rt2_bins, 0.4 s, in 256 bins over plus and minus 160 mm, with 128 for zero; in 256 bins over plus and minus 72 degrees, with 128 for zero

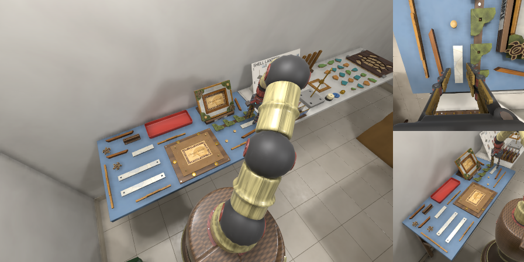R 448 -516 60, 0 1 -100, 100 -9 0, 43. Base. Camera 38 145 896, 50 -30 -81, -52 -86 0

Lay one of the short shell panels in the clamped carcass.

0 128 128 122 128 128 128 172 128 128 128
